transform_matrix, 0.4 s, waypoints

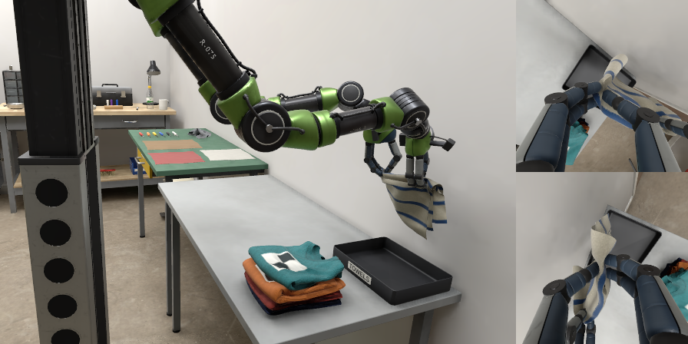R 768 -121 1095, 28 10 -96, -73 -62 -28, 1, tips 0 -9 143, 12 9 145, -12 9 145. L 734 -1 1093, 27 -3 -96, 66 -72 20, 0, tips 0 8 144, 12 -9 146, -12 -9 145. Base. Camera 130 -988 1372, 22 94 -27, 98 -21 5
right matrix: 0.622 -0.733 0.275 0.768 -0.777 -0.621 0.101 -0.121 0.097 -0.277 -0.956 1.095; gripper: 0.001; thumb: 0.000 -0.009 0.143; index: 0.012 0.009 0.145; middle: -0.012 0.009 0.145
left matrix: 0.699 0.664 0.267 0.734 0.694 -0.720 -0.026 -0.001 0.175 0.203 -0.963 1.093; gripper: 0.000; thumb: 0.000 0.008 0.144; index: 0.012 -0.009 0.146; middle: -0.012 -0.009 0.145
base: 0.000 0.000 0.000

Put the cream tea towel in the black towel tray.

right matrix: 0.621 -0.733 0.276 0.768 -0.777 -0.621 0.101 -0.122 0.098 -0.277 -0.956 0.980; gripper: 0.000; thumb: 0.000 -0.002 0.140; index: 0.012 0.003 0.143; middle: -0.012 0.003 0.143
left matrix: 0.700 0.664 0.264 0.734 0.693 -0.721 -0.025 -0.001 0.174 0.201 -0.964 0.977; thumb: 0.000 0.000 0.140; index: 0.012 -0.002 0.142; middle: -0.012 -0.002 0.142
